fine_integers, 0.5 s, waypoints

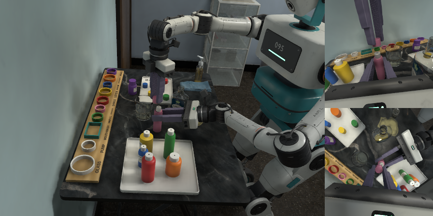R 586 -55 156, -1 0 -100, -36 93 0, 27. L 582 -51 74, 86 -45 -24, -46 -89 0, 31. Base. Camera 848 784 710, -27 -78 -56, -96 28 7
58559,-5511,15572,5727,-30788,-3,2681,58249,-5057,7441,21992,-5452,17257,3086,0,0,0

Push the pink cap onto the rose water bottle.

59260,-3870,16007,6943,-30638,-25,1569,58248,-4999,7283,22046,-5477,17220,2144,-23,-4,4
